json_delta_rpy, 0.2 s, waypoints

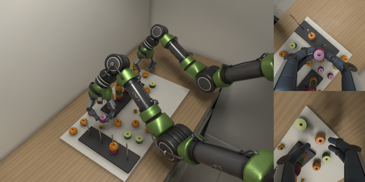R 686 -400 72, 0 0 -100, -77 -64 0, 47, tips 0 -33 145, 12 31 147, -12 31 147. L 669 64 174, -15 30 -94, 89 45 0, 26, tips 0 22 145, 12 -19 147, -12 -22 147. Base. Camera 300 519 900, 30 -63 -71, -90 -43 0

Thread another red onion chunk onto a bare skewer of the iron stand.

{"right": {"position": {"x": -0.1, "y": 0.0, "z": 0.1}, "thumb": {"thumb_x": 0.0, "thumb_y": -0.2, "thumb_z": 0.0}, "index": {"index_x": 0.0, "index_y": 0.2, "index_z": 0.0}, "middle": {"middle_x": 0.0, "middle_y": -0.6, "middle_z": -0.1}}, "left": {"position": {"x": 4.5, "y": 29.4, "z": 11.2}, "rotation": {"roll": 0.0, "pitch": 0.1, "yaw": 3.0}, "grip": 0.09, "thumb": {"thumb_x": 0.0, "thumb_y": -7.6, "thumb_z": -2.0}, "index": {"index_x": 0.0, "index_y": 5.5, "index_z": -1.4}, "middle": {"middle_x": 0.0, "middle_y": 7.8, "middle_z": -2.0}}, "base": {"forward": 0.1, "left": 0.1, "turn_left": 0.0}}
